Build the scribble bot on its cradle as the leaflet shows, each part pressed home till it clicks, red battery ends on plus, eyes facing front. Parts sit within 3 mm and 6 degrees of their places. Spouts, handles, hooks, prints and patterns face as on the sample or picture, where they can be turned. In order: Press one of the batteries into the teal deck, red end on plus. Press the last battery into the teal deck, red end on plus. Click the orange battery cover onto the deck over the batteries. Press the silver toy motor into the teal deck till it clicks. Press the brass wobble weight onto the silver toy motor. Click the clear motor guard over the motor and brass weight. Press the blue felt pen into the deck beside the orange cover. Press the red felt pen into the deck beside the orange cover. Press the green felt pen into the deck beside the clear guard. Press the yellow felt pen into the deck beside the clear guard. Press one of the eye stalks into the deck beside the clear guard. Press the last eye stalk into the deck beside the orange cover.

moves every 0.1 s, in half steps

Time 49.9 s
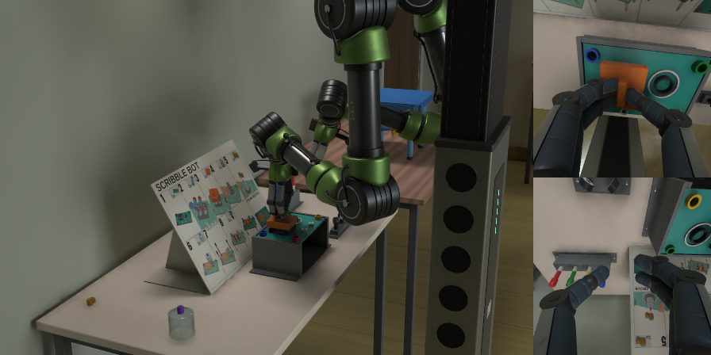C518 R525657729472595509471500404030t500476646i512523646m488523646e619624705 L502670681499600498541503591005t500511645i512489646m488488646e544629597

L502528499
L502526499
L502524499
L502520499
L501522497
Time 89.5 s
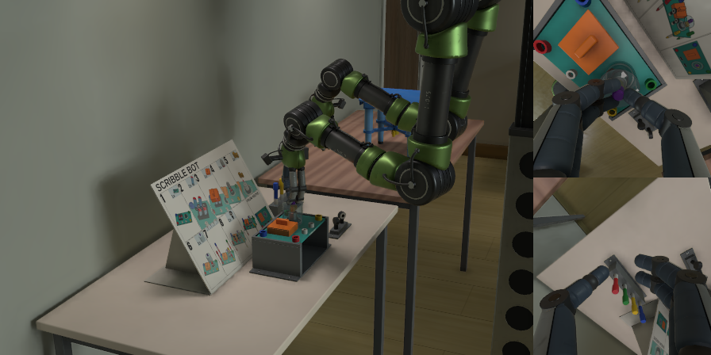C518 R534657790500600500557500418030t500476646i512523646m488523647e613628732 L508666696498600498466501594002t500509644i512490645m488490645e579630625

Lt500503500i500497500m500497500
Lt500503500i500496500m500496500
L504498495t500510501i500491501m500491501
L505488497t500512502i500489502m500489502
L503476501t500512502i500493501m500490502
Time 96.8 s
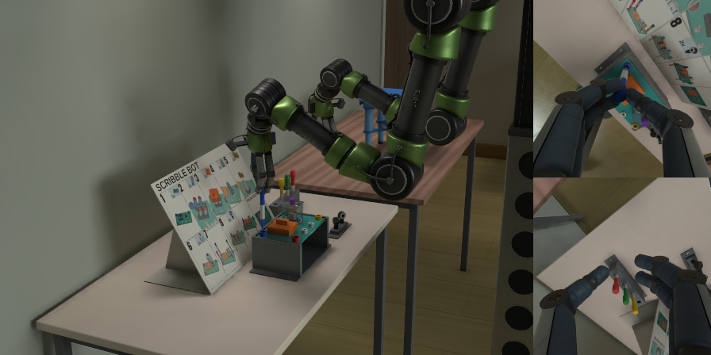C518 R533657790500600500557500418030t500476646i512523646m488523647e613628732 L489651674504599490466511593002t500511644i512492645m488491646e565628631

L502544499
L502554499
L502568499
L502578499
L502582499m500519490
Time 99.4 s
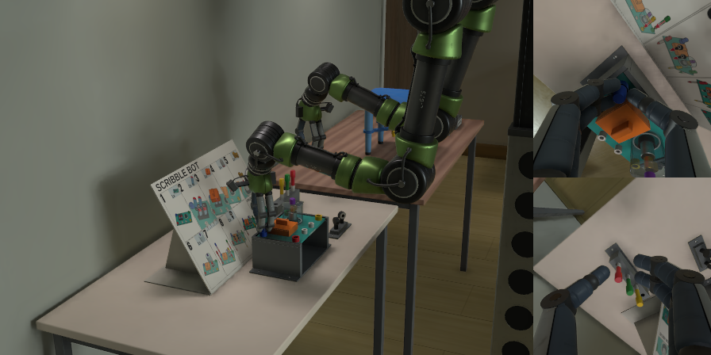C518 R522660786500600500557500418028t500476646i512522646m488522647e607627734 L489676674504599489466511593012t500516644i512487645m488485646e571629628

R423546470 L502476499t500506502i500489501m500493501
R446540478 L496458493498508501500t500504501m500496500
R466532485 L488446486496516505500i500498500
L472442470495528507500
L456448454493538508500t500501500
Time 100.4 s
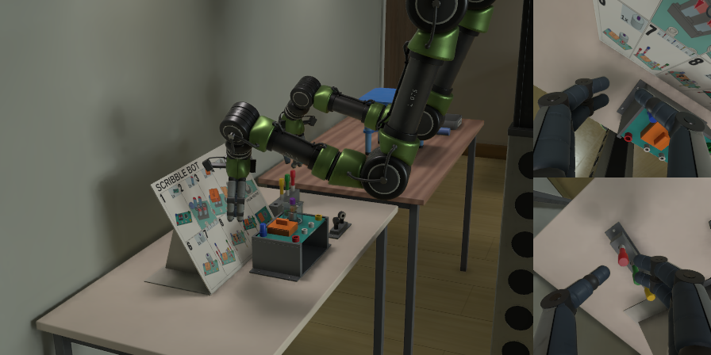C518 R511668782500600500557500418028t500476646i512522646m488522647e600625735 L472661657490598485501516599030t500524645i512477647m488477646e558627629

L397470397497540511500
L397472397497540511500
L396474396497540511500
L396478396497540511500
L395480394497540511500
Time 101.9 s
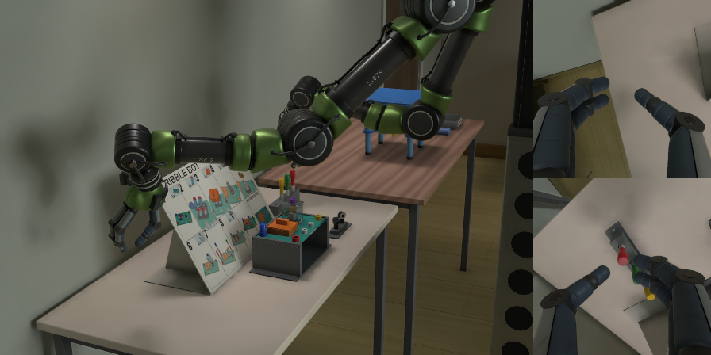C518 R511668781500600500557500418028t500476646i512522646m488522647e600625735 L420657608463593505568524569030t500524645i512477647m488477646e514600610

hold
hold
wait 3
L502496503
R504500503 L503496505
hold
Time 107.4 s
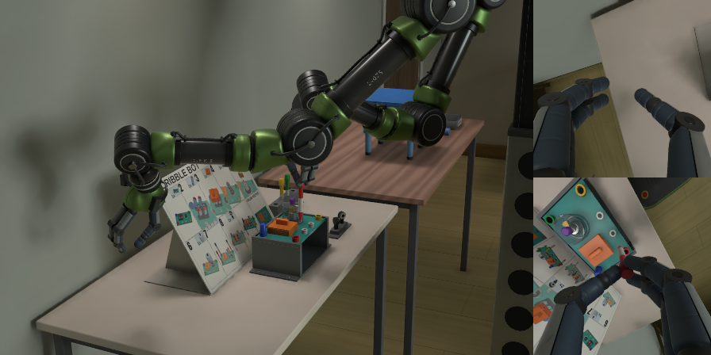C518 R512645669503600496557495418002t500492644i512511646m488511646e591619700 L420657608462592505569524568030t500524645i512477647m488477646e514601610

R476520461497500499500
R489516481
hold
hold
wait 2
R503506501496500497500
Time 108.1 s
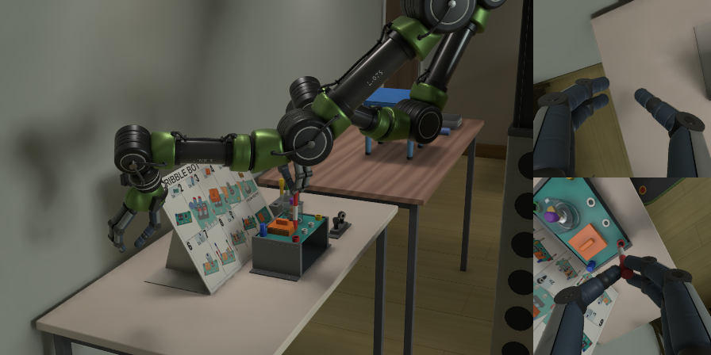C518 R509648665504600495557494418002t500492644i512511646m488511646e588617697 L420657608462592505569524568030t500524645i512477647m488477646e514601610

R503512501494500497500
R501524502493500495500
R501532502
R501538502
R503544501
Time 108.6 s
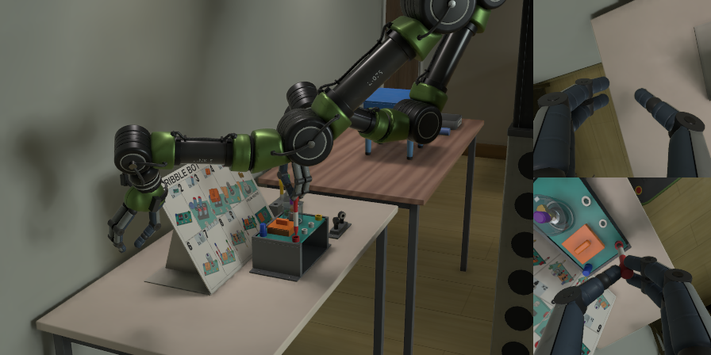C518 R509652665506599492557490419002t500492644i512511646m488511646e588617698 L420657608462592505569525568030t500524645i512477647m488477646e514601610

R503554501
R503566501
R503576501
R504580503
R504572503
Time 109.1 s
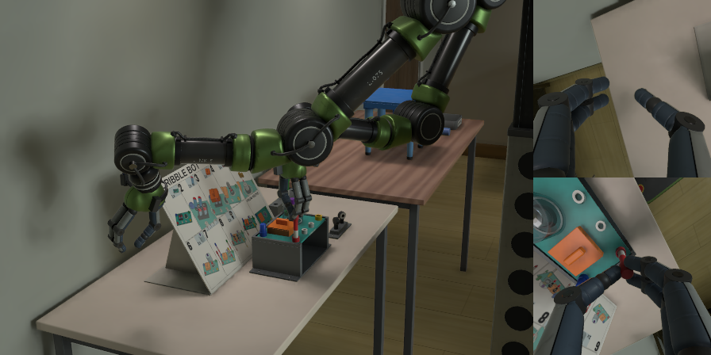C518 R509665665507599492557489419002t500492644i512511646m488511646e590618700 L420657608462592505569525568030t500524645i512477647m488477646e514601610

R503558501
R503542501
R503532501
R503526501
R503522501
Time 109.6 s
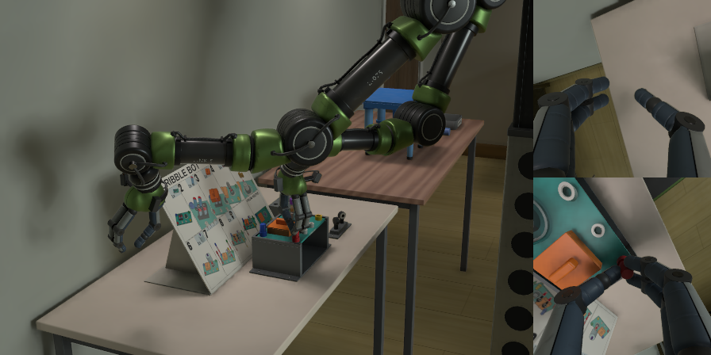C518 R509675665506599492557489419002t500492644i512511646m488511646e590619700 L420657608462592505569524568030t500524645i512477647m488477646e514601610

R503520501
R503518501
hold
R504516500
R504516500
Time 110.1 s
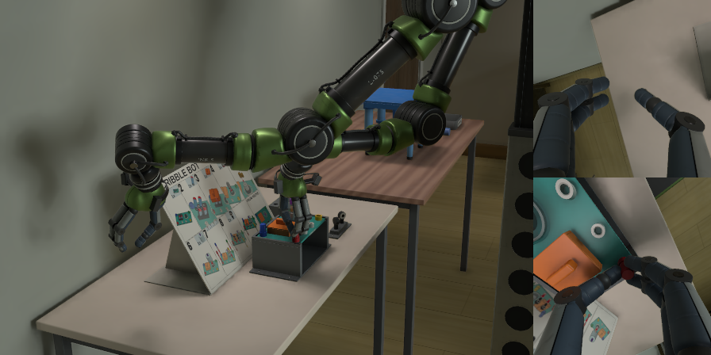C518 R509676666506599491557490419001t500492643i512511645m488511646e590619700 L420657608462592505569525568030t500524645i512477647m488477646e514600610

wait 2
R504506500t500519490i500484493
R504500500t500511494i500490496m500490495
R504498500t500496500i500502500m500501499
R504498500t500486502i500510501m500510501
Rt500485502i500511501m500511501
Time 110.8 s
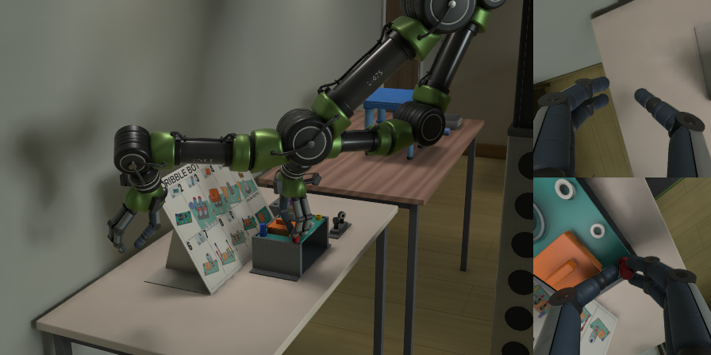C518 R509676665507599492557489419015t500484644i512516646m488516646e590619700 L420657608462592505569524568030t500524645i512477647m488477646e514600610

R503496501t500488502i500511501m500511501
R504486503t500493501i500505500m500505500
R502476503t500494501i500501500m500501500
R502454508500498500500t500494501
R502434515
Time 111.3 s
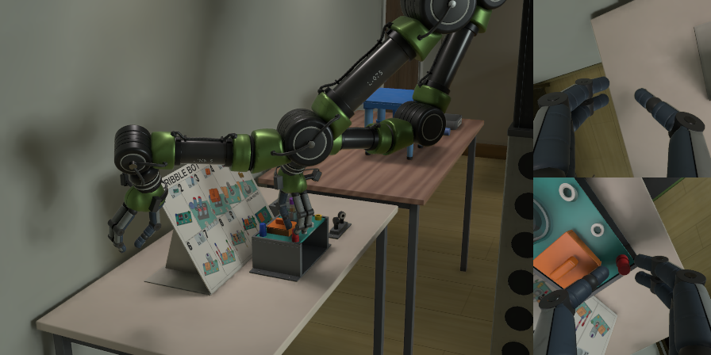C518 R509672666506599492557489419031t500475646i512523646m488523646e590619700 L420657608462592505569524568030t500524645i512477647m488477646e514601610

R502418540501494502500t500501500m500499500
R501414571502492503500
R500426603504490503500
R502442625504490503500
R499460638504490503500t500501500
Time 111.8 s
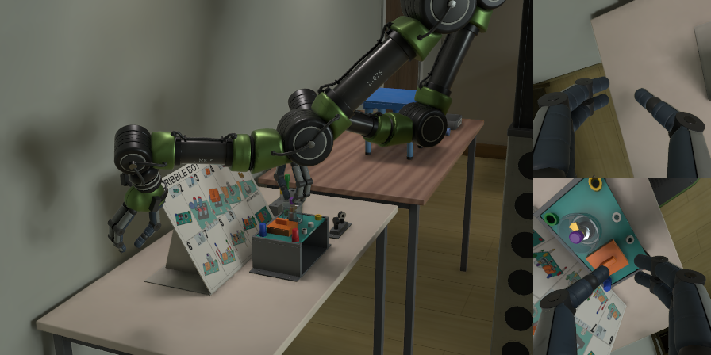C518 R509657682505600493562491422029t500476646i512522646m488522646e593621706 L420657608462592505569524568030t500524645i512477647m488477646e514601610

R500474642504490503500
R499484645504492503500
R500490647504492503500
R500496647504492503500
R500500647504492503500
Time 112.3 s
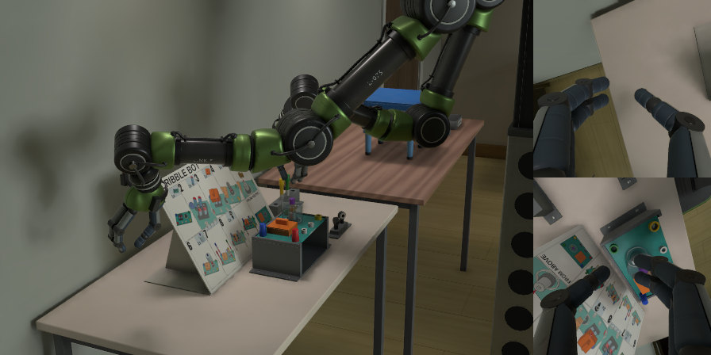C518 R508655710504600495566493426028t500477645i512522646m488522646e598625716 L420657608462592505569524568030t500524645i512477647m488477646e514601610

R500506647504492503500
R498508648504492503500
R498514648504492503500
R500516647502494503500
R499520645502492503500
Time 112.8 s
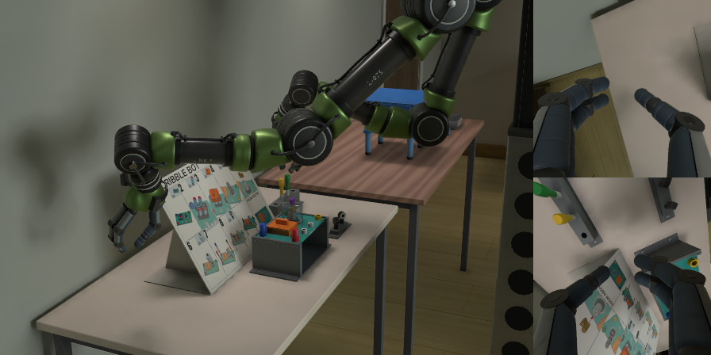C518 R507657738503600497570495429028t500477645i512522646m488522646e600626724 L420657608462592505569524568030t500524645i512477647m488477646e514600610

R501524644502492503500
R500528642505492504500
R499532638505492504500
R500536622505490504500
R500536603505490504500
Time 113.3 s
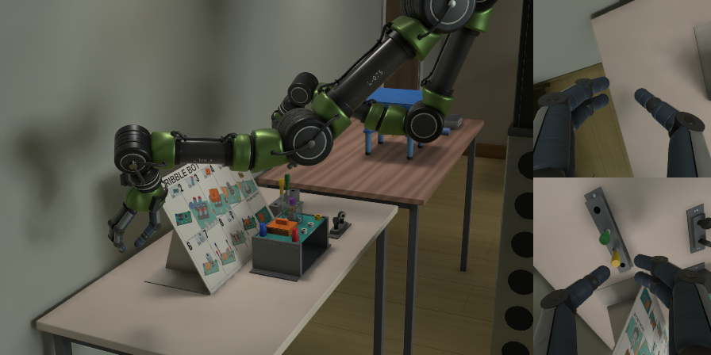C518 R506663765501600498575498433028t500477645i512522646m488522646e600625730 L420657608462592505569524568030t500524645i512477647m488477646e514600610

R502534572
R502528545502494503500
R504518523
hold
hold
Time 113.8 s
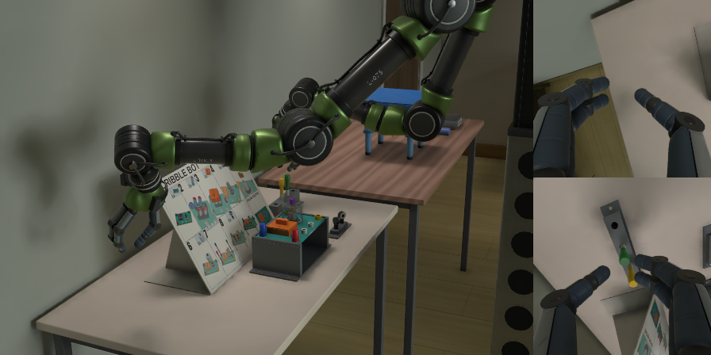C518 R506668772500600500577500436028t500477645i512522646m488522646e601625733 L420657608462592505569524568030t500524645i512477647m488477646e514600610

hold
R503500501
hold
R503502501
R503506501
R503516501
R503528501502500499500
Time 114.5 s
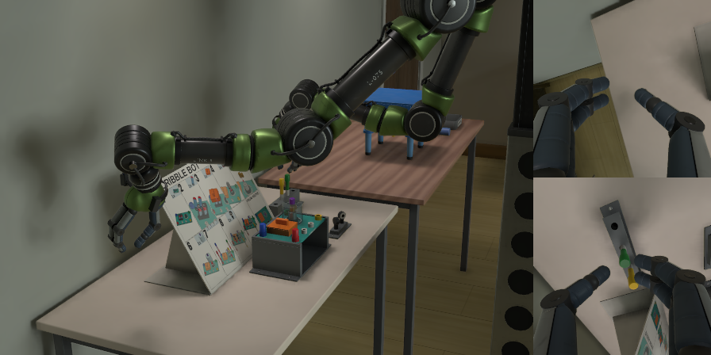C518 R506669773500600500577500436028t500477645i512522646m488522646e601625733 L420657608462592505569524568030t500524645i512477647m488477646e514600610

R503536501t500504500i500497500m500497500
R503536501t500505500i500496500m500496500
R503532501t500505500i500496500m500496500
Rt500505500i500496500m500496500
R503510501t500505500i500496500m500496500
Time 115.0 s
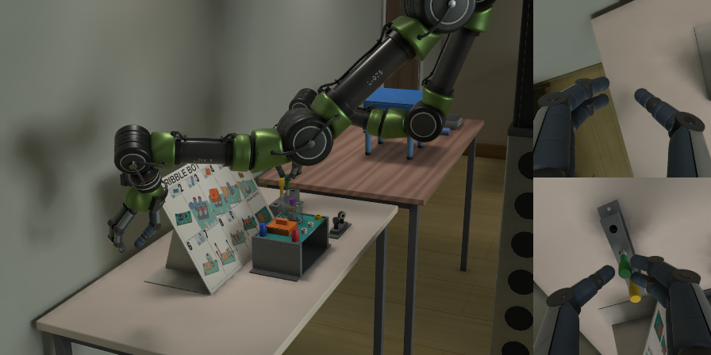C518 R506676773501600500577500436017t500483646i512518646m488517646e601626733 L420657608462592505569524568030t500524645i512477647m488477646e514600610

Rt500505500i500496500m500496500
Rt500505500i500496500m500496500
Rt500505500i500496500m500496500
Rt500505500i500496500m500496500
Rt500500499i500496500m500501500
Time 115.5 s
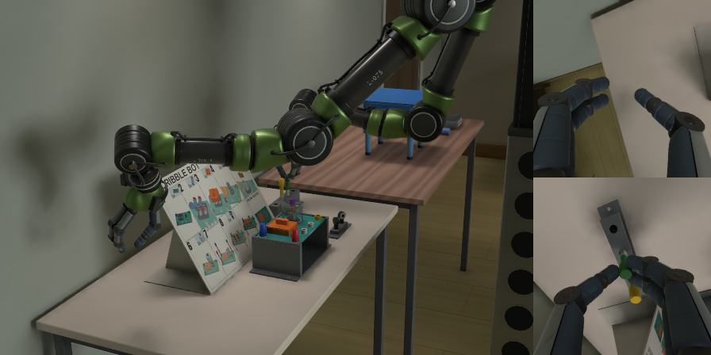C518 R506676773500600500577500436007t500489646i512513647m488514647e601626733 L420657608462592505569524568030t500524645i512477647m488477646e514600610

Rt500505498i500498499m500497499
R503498501t500513494i500492496m500490496
R503490501t500518492i500489495m500486495
R503476501t500516492i500488495
R502454499t500514493m500486495
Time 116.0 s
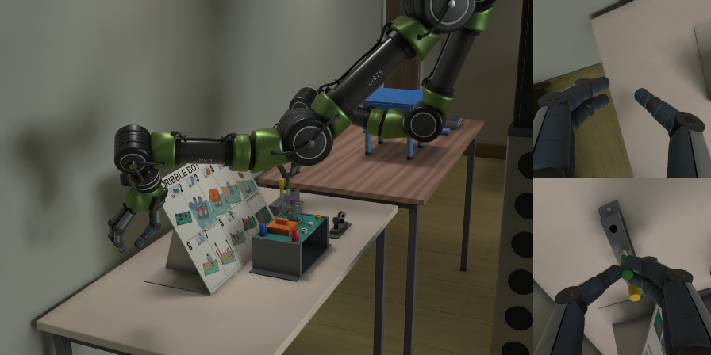C518 R506674773500600500577500436003t500492645i512511646m488513647e601626733 L420657608462592505569524568030t500524645i512477647m488477646e514600610

R502434499m500486494
R506424490500496500500i500490496
R511422475500490500500
R523432443499482498500
R534442410498476497500
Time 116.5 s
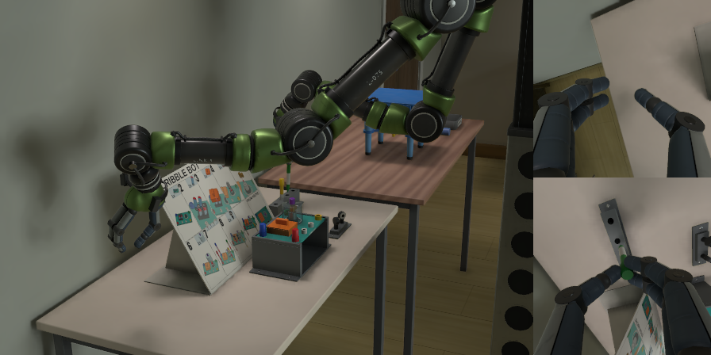C518 R508660768500600500580500440003t500492645i512511646m488513646e602626732 L420657608462592505569524568030t500524645i512477647m488477646e514600610

R540450383496474497500
R540454367496474497500t500516492i500488495m500484493
R533456362496476497500t500518491i500486494m500482492
R524458358498476497500t500520489i500485493m500481491
R509458357498476497500
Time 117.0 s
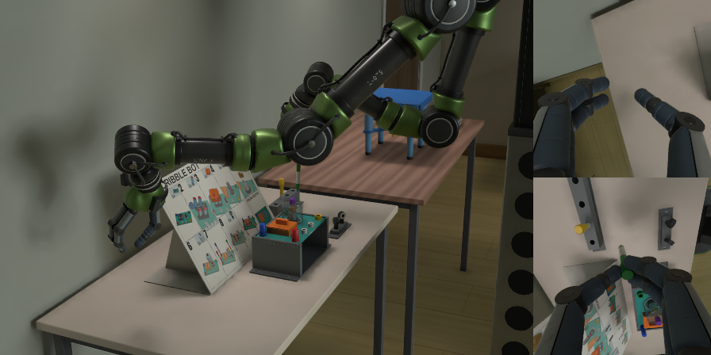C518 R514652742502600500589498455002t500492644i512510645m488513646e608628726 L420657608462592505569525568030t500524645i512477647m488477646e514600610

R498460357498474497500
R481464359497472495500t500519490
R468470365497470495500
R458482379497470495500
R456494401498470497500
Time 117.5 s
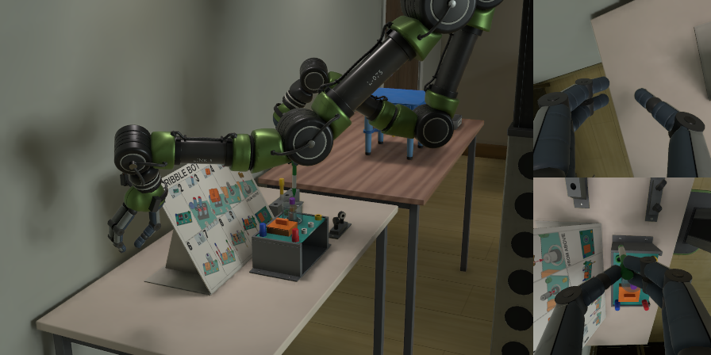C518 R509646715505600500596495473002t500492644i512510645m488513646e602626720 L420657608462592505569525568030t500524645i512477647m488477646e514600610

R466506432496476497500
R477514460497482499500
hold
hold
R502502499
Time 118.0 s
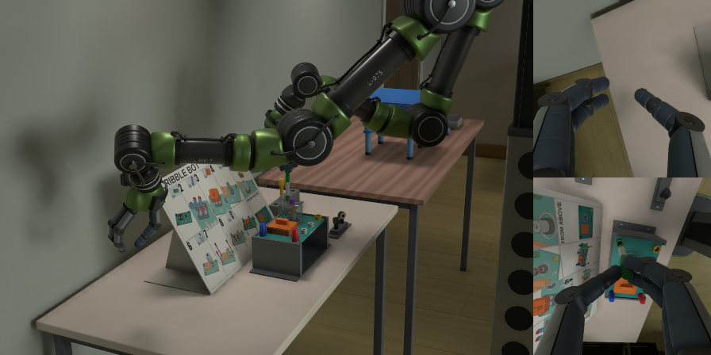C518 R505648708506600499598493482002t500492644i512510645m488513646e597625718 L420657608462592505569525568030t500524645i512477647m488477646e514601610

hold
hold
R501506502499498498500m500480491
R499514503496498497500
R497524504
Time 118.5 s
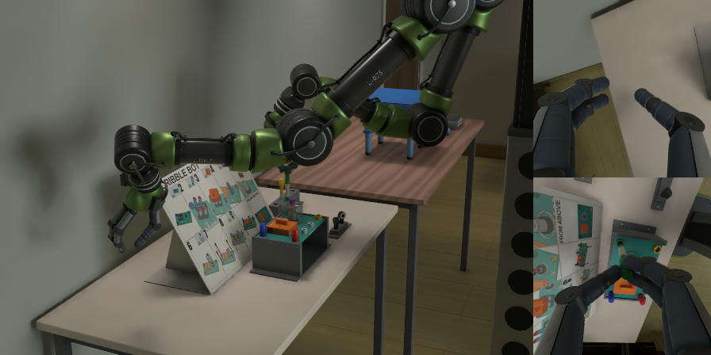C518 R504649708507600498598493483002t500492644i512510645m488513646e597625718 L420657608462592505569524568030t500524645i512477647m488477646e514601610

R499532503496500497500
R501538502
R503544501
R503554501
R503568501
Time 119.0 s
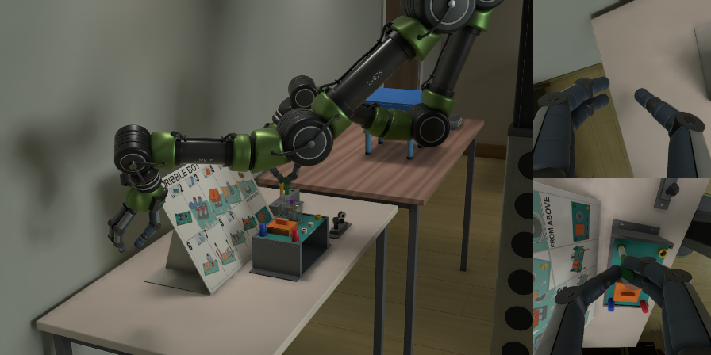C518 R504658708508600497598491483002t500492644i512510645m488513646e599625719 L420657608462592505569525568030t500524645i512477647m488477646e514601610

R503578501
R504580503
R503570501
R503558501
R503544501
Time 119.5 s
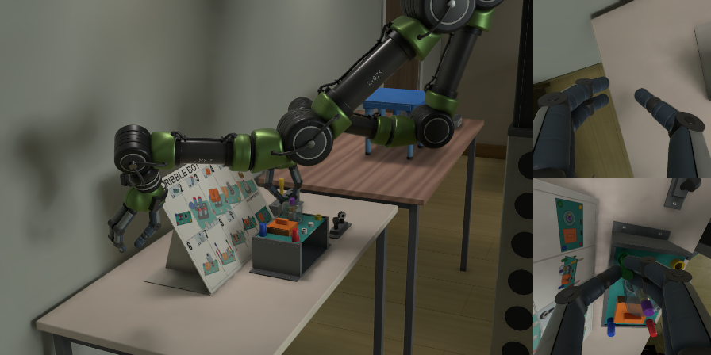C518 R504672709509600497598491483002t500492644i512510645m488513646e602626719 L420657608462592505569525568030t500524645i512477647m488477646e514601610

R503534501
R503526501t500518491i500486494m500479490
R503522501t500516492i500488495m500481491
R503520501t500512495i500491497m500484493
R503520501t500513494i500490496
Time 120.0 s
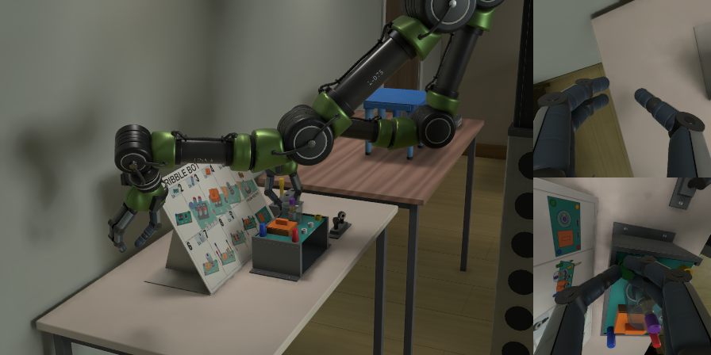C518 R504676709508600497598492483002t500492644i512510645m488513646e602626719 L420657608462592505569525568030t500524645i512477647m488477646e514600610

R503520501t500515493i500488495m500482492
Rt500519490i500486494m500483493
Rt500520489i500485494m500482493
hold
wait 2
R505508502t500510496i500492497m500490497 L502494499494504501500
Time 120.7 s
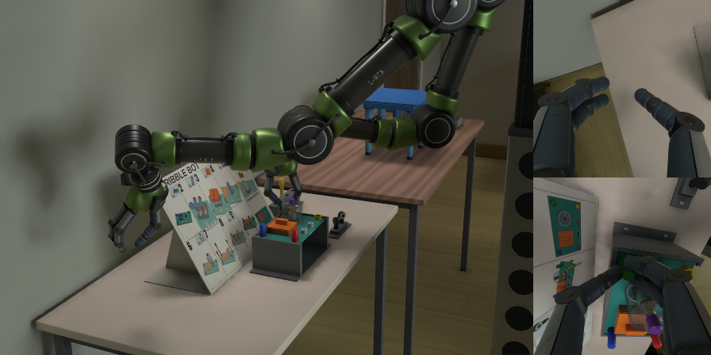C518 R504676709508600497598492483001t500493643i512510645m488514646e602626719 L420657608462592505569525568030t500524645i512477647m488477646e514600610

R505500502t500500501i500499500m500499500 L502490499490510503500
R504498500t500499500i500501500m500501500 L498488497482518508500
Rt500498499i500502500m500502500 L499488494477524513500
Rt500497499i500503500m500503500 L497488490473528517500
R504496500t500489500i500509500m500508500 L498488485473530517500
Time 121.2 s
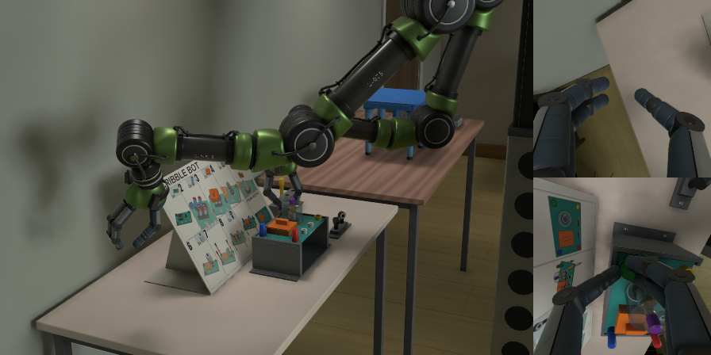C518 R504676709508600497598491483007t500490643i512512645m488517646e602626719 L419655607457590500574536557030t500524645i512477647m488477646e516602612

R504488500t500487501i500512501m500509500 L496490481475534516500
R505476502t500490501i500513501 L492492477478538510500
R503458510501506502500t500495502i500504501m500501501 L490496474482540501500
R500442525501512502500t500498501m500498500 L487498473484542493500
R498438558502522503500i500498500 L487500473486542487500
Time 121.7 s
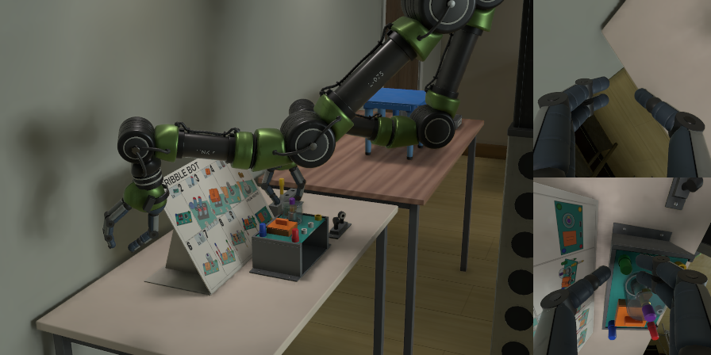C518 R504671710508600497598492481029t500477645i512524647m488524647e602626719 L417654602452588499583546531030t500524645i512477647m488477646e515601612

R497442593502530503500i500498500m500498500 L490502474485542490500
R498456623503534505500 L492504477484542495500
R498468639503534505500 L495508480483540503500
R499478645503532505500 L497508486485536506500
R498488648503530505500 L500510491488528507500
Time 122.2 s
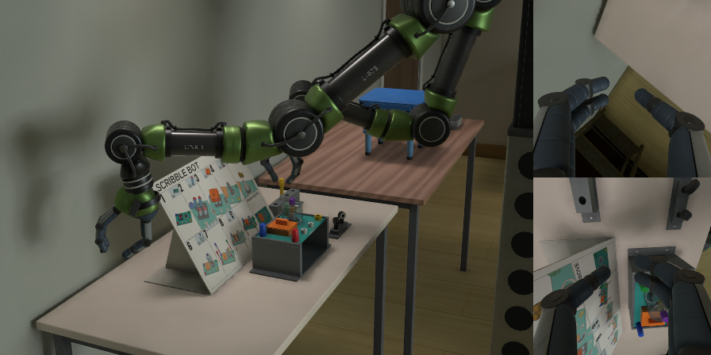C518 R503662731504600497592495461028t500477645i512522646m488522647e601626724 L415656598455589503589545502030t500524645i512477647m488477646e510596611

R498498648505530504500 L502506495492518507500
R498508643505532504500
R497518626505532504500
R499526604505530504500
R501530571504524503500
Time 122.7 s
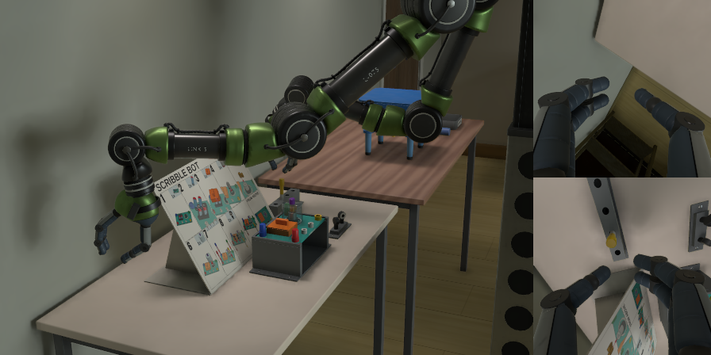C518 R502664758501600499582498443027t500477645i512522646m488522647e599625730 L414657597452588503588548493030t500524645i512477647m488477646e511597611

R501528543504518503500 L503498501500500500500
R502518520
hold
hold
hold
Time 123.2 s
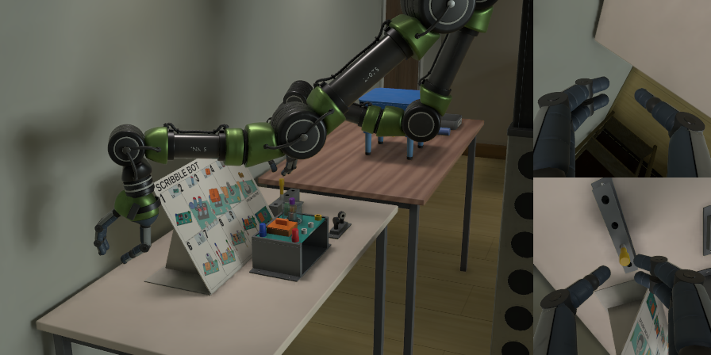C518 R502668763500600500577500436027t500477645i512522646m488522647e598625731 L414657597453588504588548493030t500524645i512477647m488477646e511597611

R503500501
hold
R503500501
R503506501
R503514501
R503528501500502500500
R504536503t500504500i500496500m500496500
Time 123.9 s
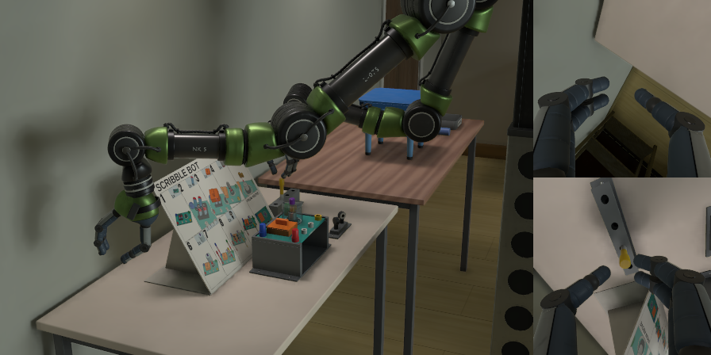C518 R502671763500600500577500436027t500477645i512522646m488522647e599625731 L414657597453588504588548493030t500524645i512477647m488477646e511597611

R505538502i500495500m500495500
R503532501t500504500i500495500m500495500
Rt500504500i500495500m500495500
R503510501t500504500i500495500m500495500
Rt500504500i500495500m500495500
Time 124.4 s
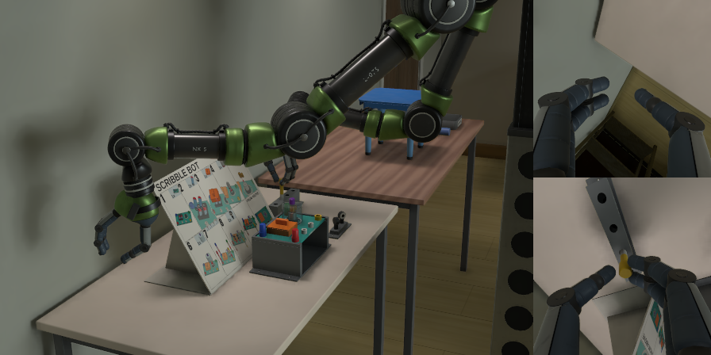C518 R502676763500600500577500436013t500484645i512514647m488514647e599625730 L414657597453588504588548493030t500524645i512477647m488477646e511597611

Rt500504500i500495500m500495500
Rt500504500i500495500m500495500
Rt500502500i500495500m500495500
Rt500504499i500497499m500497499
Rt500513494i500491495m500491495
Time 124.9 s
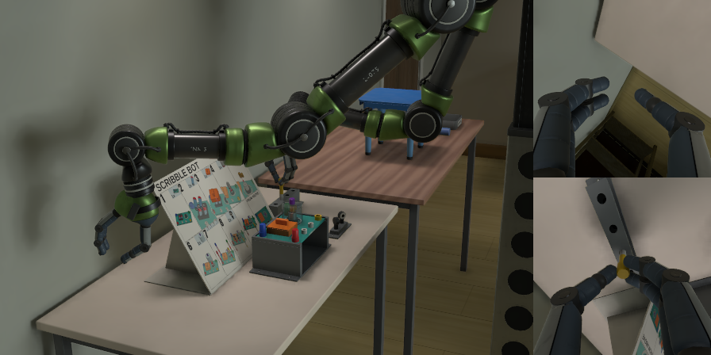C518 R502676763500600500577500436007t500486646i512510647m488510647e599625730 L414657597453588504588548493030t500524645i512477647m488477646e511597611

R503498501t500521489i500485492m500485492
R503488501t500522488i500484492m500483492 L504490503497504499500
R503476501 L507482505497510499500
R503452501i500484492m500483492 L514472513494520501500
R502432499 L523468521491530505500
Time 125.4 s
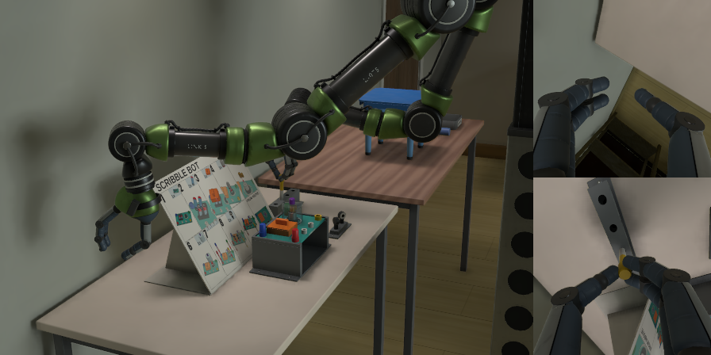C518 R502672763500600500577500436003t500489644i512509646m488509646e599625730 L415655598453588505587547487030t500524645i512477647m488477646e511598611

R505416493498502501500 L534470532488536511500
R510410481498504501500 L540472539486538517500
R521414452497510499500 L546478545482536517500
R532422418498512497500 L550482548477534515500
R543434389498514497500 L552488551473530513500
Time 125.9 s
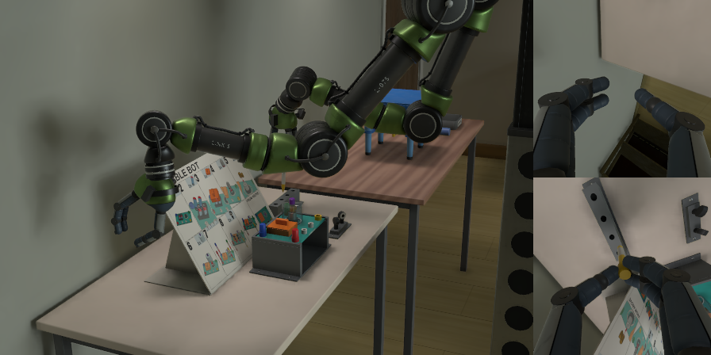C518 R505656755500600499573499432003t500489644i512509646m488509646e599625729 L423650606446584507576552461030t500524645i512477647m488477646e523609616

R550444373498514497500 L553492553471528509500
R554454367496514497500 L555496556474530507500
R554460364496514497500 L558498559477534504500
R555466361496512497500 L559504561481538499500
R556470359496512497500 L558508559485542494500
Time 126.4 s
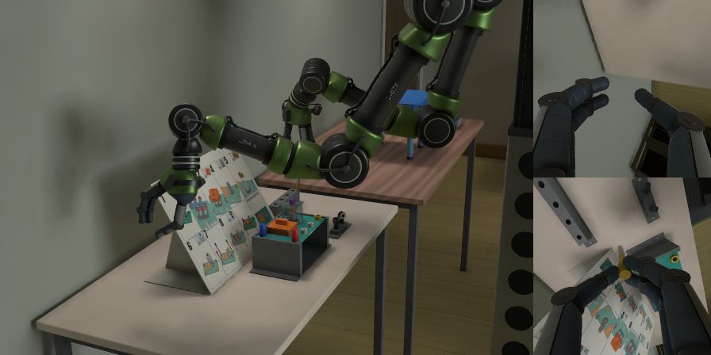C518 R515647729501600498567497426003t500489644i512509646m488509646e604627722 L433650617445583506563546438030t500524645i512477647m488477646e535618623

R556476359496512497500 L553514553487542489500
R553484362495514496500 L546518545487540485500
R549494374495514496500 L535522538484538479500
R543506393495514496500 L526524529481534479500
R530514423496512497500 L517524522480526481500
